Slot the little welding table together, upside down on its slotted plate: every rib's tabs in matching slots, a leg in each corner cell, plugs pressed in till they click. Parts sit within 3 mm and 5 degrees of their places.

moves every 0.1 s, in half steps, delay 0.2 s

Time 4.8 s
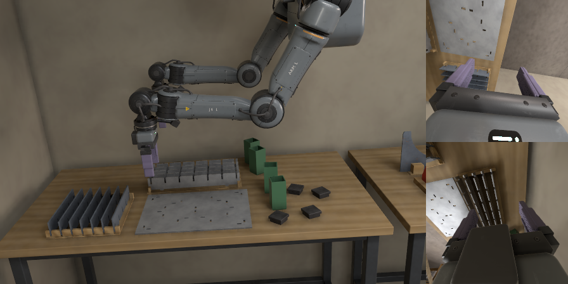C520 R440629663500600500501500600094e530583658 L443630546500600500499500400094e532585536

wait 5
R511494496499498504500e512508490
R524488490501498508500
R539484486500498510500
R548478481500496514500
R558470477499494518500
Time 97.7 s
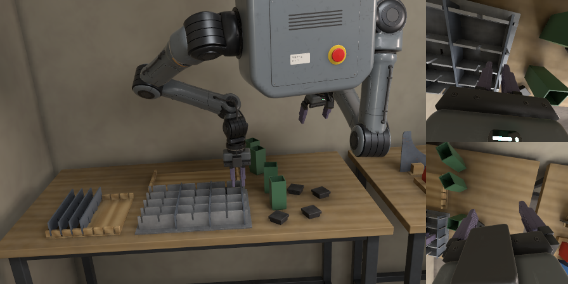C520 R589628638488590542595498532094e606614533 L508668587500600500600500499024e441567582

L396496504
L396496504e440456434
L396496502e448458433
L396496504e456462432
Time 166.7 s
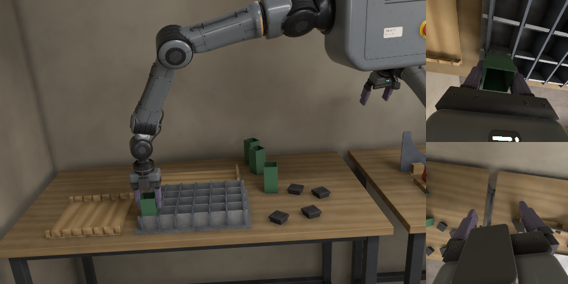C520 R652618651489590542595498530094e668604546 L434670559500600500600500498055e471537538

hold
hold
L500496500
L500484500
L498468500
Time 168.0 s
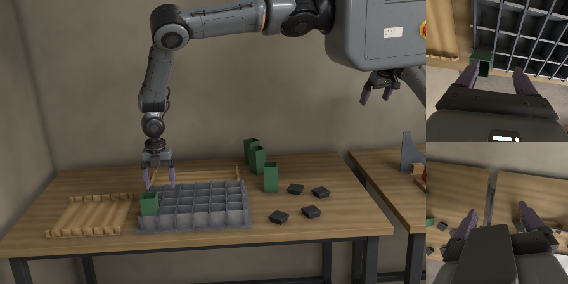C520 R652618651489590542595498530094e668604546 L444654564499600500600501497074e470523528

L598496546500502500500
L598498544500502500500
L598496544
L598496544500502498500
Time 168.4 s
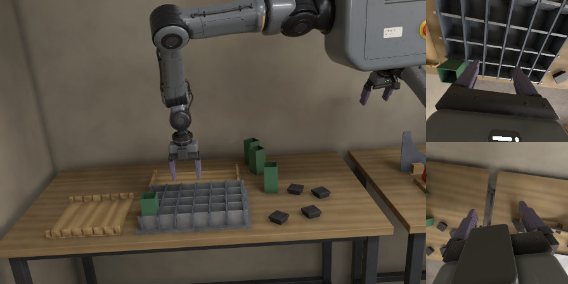C520 R652618651489590542595498530094e668604546 L469653575499600500600501495074e470524530

L598496544500504500500
L598496544498504500500
L598496546e505538557
L598498544500502500500
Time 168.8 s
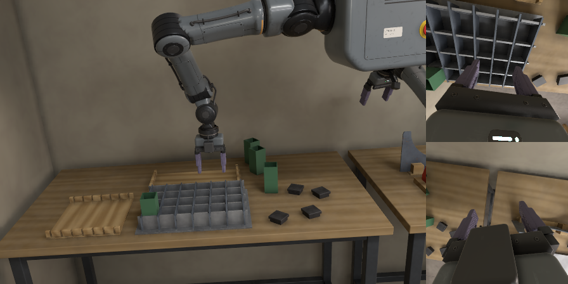C520 R652618651489590542595498530094e668604546 L490652585499600500600501493074e470530536

L598496544500504500500
L599496542
L598496546500502500500
L594496543500502500500
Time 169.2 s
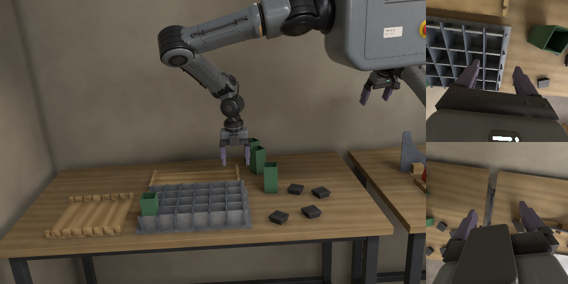C520 R652618651489590542595498530094e668604546 L512651595500600500600500491074e472539550

L587496538500504500500e535536576
L576500532
L558506527
L542512519
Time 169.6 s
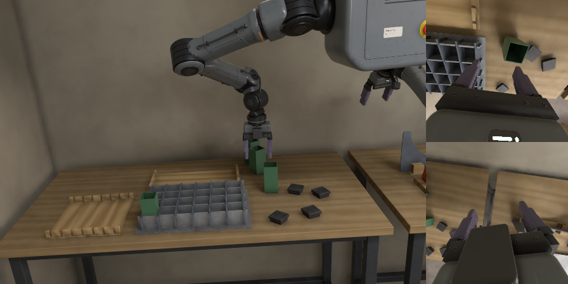C520 R652618651489590542595498530094e668604546 L533650605500600500599500488074e478549567

L519516507
L504516501
L500510500
hold
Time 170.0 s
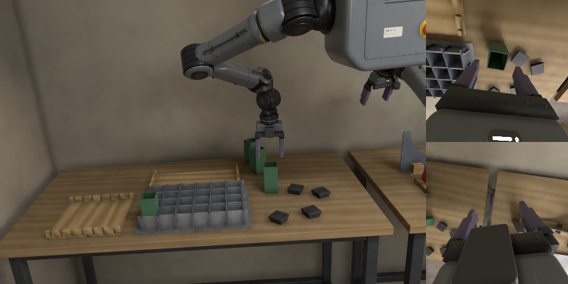C520 R652618651489590542595498530094e668604546 L542653609499600500599500488074e484554575

hold
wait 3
L500502498
hold
hold
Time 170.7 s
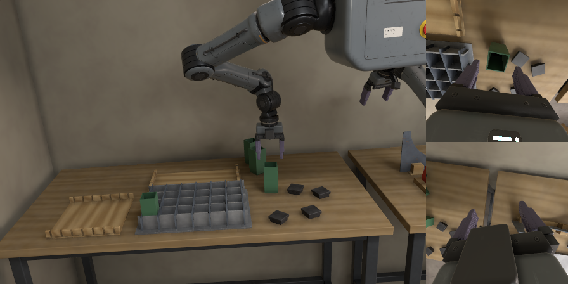C520 R652618651489590542595498530094e668604546 L542654609500600500599500488074e484555575

hold
L502512500
L502526500
L502542500500502498500
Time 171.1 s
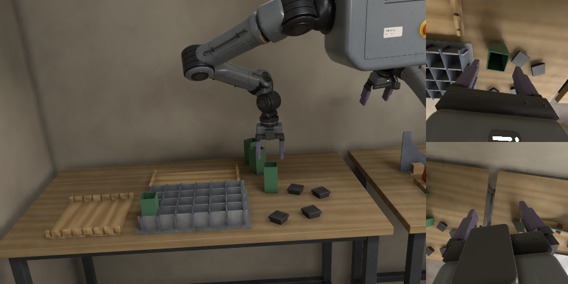C520 R652618651489590542595498530094e668604546 L542654609500600500599500488074e484555575

L500552502
L500552500
L502546500
L500532500
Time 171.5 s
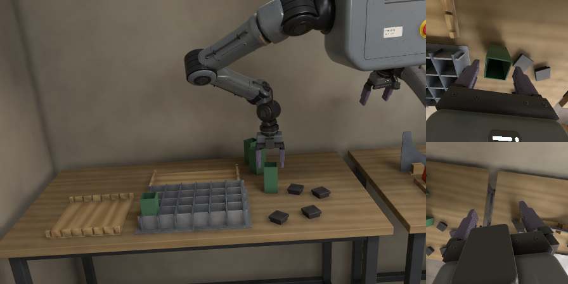C520 R652618651489590542595498530094e668604546 L542663609500600500599500487074e486558575

L500520500
L500510500
L500506500
hold
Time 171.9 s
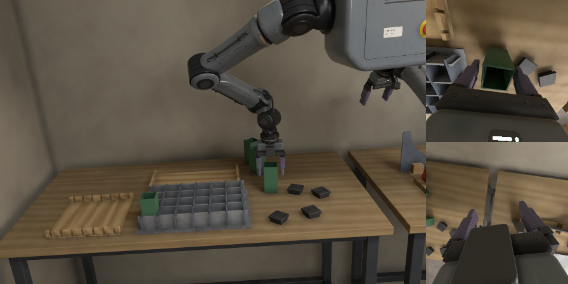C520 R652618651489590542595498530094e668604546 L543671609500600500599500487074e488562575

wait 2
L498498500500500500460
L498498500500500500460
L500500500500500500460
hold
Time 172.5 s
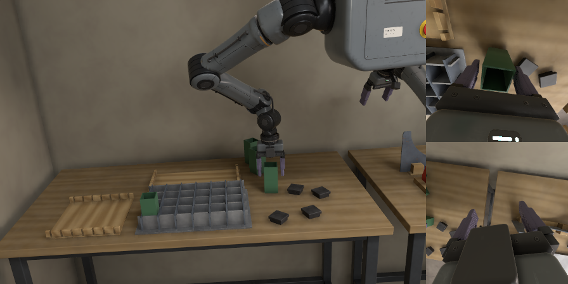C520 R652618651489590542595498530094e668604546 L542671609500600500599500487074e488562575

L500500500500500500460
L500500500500500500490
L500500500500500500490
L500500500500500500490
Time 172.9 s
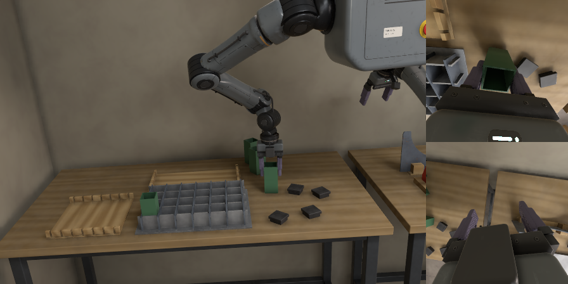C520 R652618651489590542595498530094e668604546 L542671609501600500599499487055e488562575

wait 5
L500486500
L498470500
L484456501
L465446501
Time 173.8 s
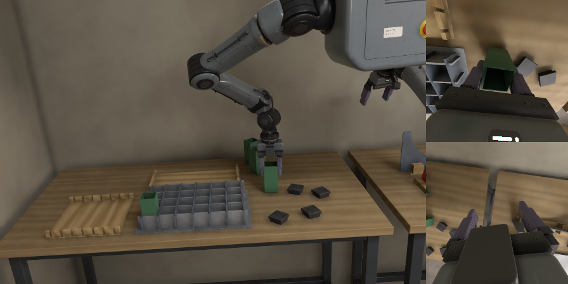C520 R652618651489590542595498530094e668604546 L542669609501600500599499487055e488562574

L444440497500498502500
L428442497
L412454496500496500500
L402466495
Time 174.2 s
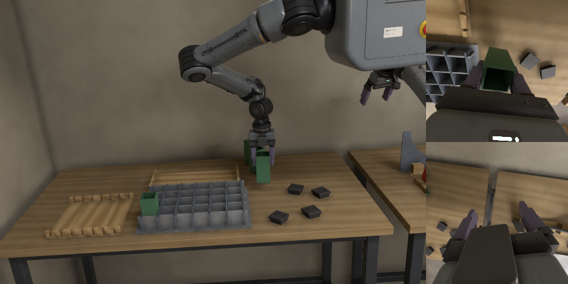C520 R652618651489590542595498530094e667604546 L533658608500600500599500488055e482554570

L395478496502498500500
L393488495502496500500
L391492495
L393492495500498502500
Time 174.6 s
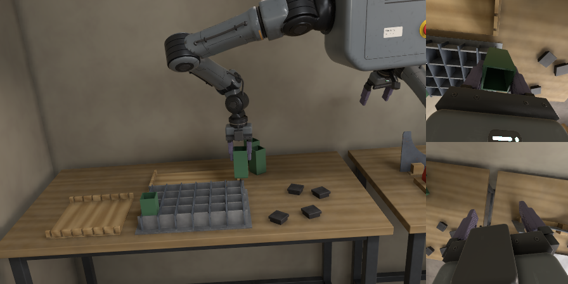C520 R652618651489590542595498530094e667604546 L512652607500600500600500490055e474544558

L393492495500496502500
L393492495
L391492495500498502500
L391492495502496502500
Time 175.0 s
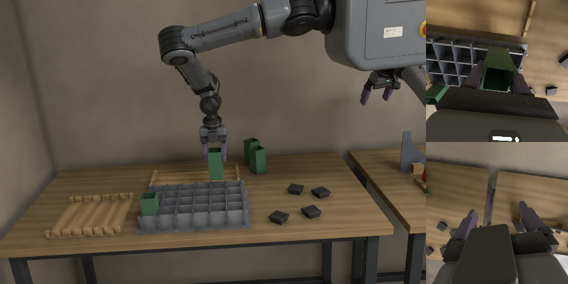C520 R652618651489590542595498530094e667604546 L491651606500600500600500493055e471537549

L393492495
L392492493500496500500
L393492495e500496510
L397492496500496502500e501498516
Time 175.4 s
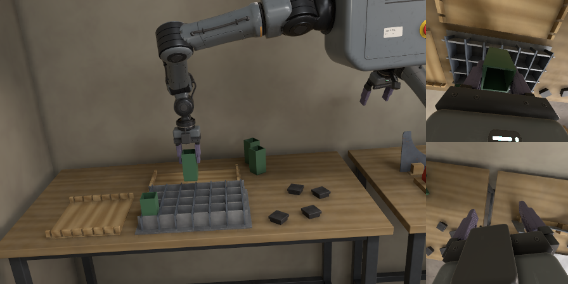C520 R652618651489590542595498530094e668604546 L464650604500600501600500495055e471535546

L404492495
L414496493500498502500
L438508498
L460520500
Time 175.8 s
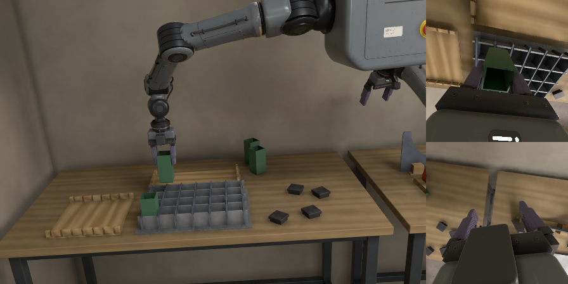C520 R652618651489590542595498530094e668604546 L442649602500600500600500497055e471535549

L482522499
L494516499
L498508502
hold
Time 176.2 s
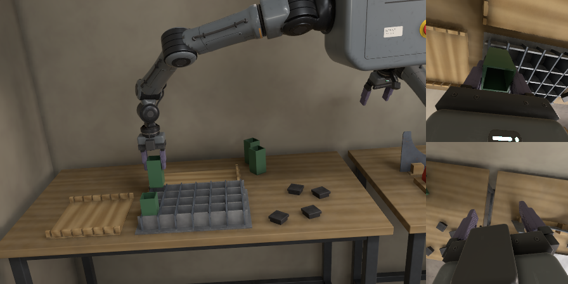C520 R652618651489590542595498530094e668604546 L435654602499600500600501498055e473539555

hold
hold
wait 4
L498502500500498498500
L498506500498500498500
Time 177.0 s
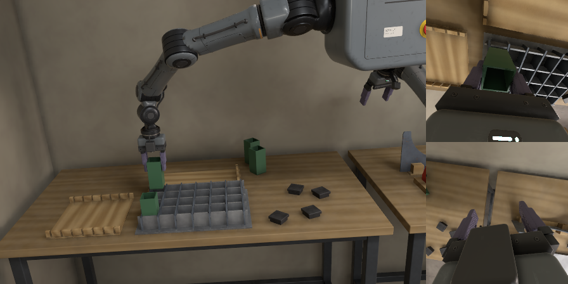C520 R652618651489590542595498530094e668604546 L435655602499600500600501498055e473540555

L498508500
L500510502500500500500
L498514500
L500520500
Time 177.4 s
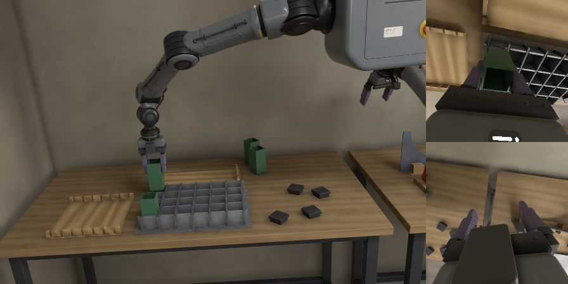C520 R652618651489590542595498530094e668604546 L435657602500600500600500498055e474542557

L498524500
L500528500
L498528500
L498528502
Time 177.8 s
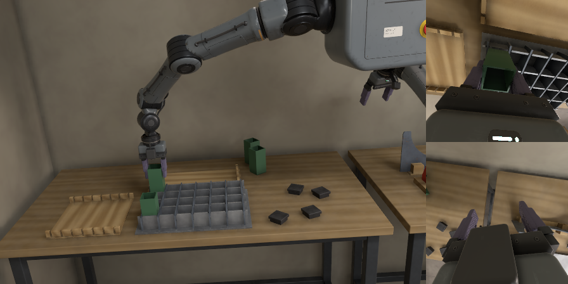C520 R652618651489590542595498530094e668604546 L435662602500600500600500498055e475546560

L498524502
L500518502
L498510500
hold
